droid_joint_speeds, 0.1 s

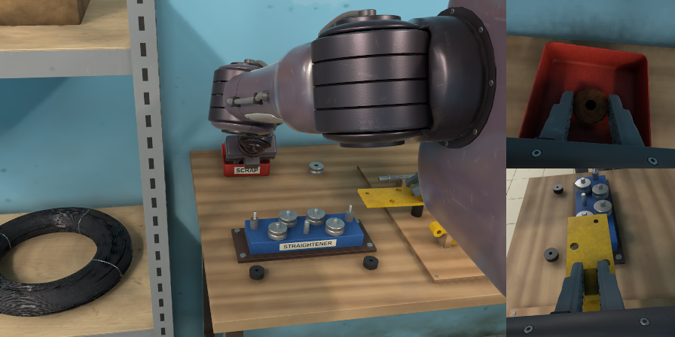R joints 86 57 -123 105 -12 25 -126, 446 -82 122, 5 82 -57, 100 -6 0, 14. L joints 66 14 -102 33 -17 -12 -76, 779 174 22, 71 -6 -71, -8 -100 0, 35. Torso joints 806. Base. Camera -343 430 656, 84 -21 -50, -22 -98 3

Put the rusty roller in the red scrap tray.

[0.00, 0.00, 0.00, 0.00, 0.00, 0.00, 0.00, 1.00, 0.00, 0.03, 0.00, 0.05, 0.01, -0.02, 0.00, 0.55, 0.000, 0.000, 0.000, 0.00]
